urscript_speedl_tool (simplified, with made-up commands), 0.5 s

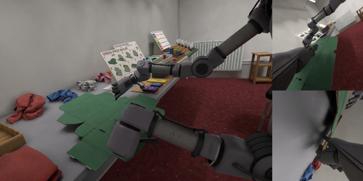R -180 329 876, -87 29 40, -35 20 -91, 0, tips 31 82 89, 31 149 89, 5 40 64, -11 38 58, -27 36 55. L -57 394 494, -4 92 39, 7 39 -92, 29, tips 56 -104 74, 30 -143 96, 5 -153 101, -20 -144 98, -44 -122 86. Base. Camera 1150, -4 36 93, 99 11 0

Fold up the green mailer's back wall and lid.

right: speedl(in_tool([0.000, 0.000, 0.000, 0.00, 0.00, 0.00]), a=5)
right: rq_move(255)
right: set_thumb([0.000, 0.000, 0.000])
right: set_index([0.000, -0.011, 0.017])
right: set_middle([0.000, 0.000, 0.000])
right: set_ring([0.000, 0.000, 0.000])
right: set_little([0.000, 0.000, 0.000])
left: speedl(in_tool([-0.041, -0.007, 0.061, -0.01, 0.01, 0.01]), a=5)
left: rq_move(179)
left: set_thumb([0.000, 0.000, 0.000])
left: set_index([0.000, 0.000, 0.000])
left: set_middle([0.000, 0.000, 0.000])
left: set_ring([0.000, 0.000, 0.000])
left: set_little([0.000, 0.000, 0.000])
set_base([0.000, 0.000, 0.000])
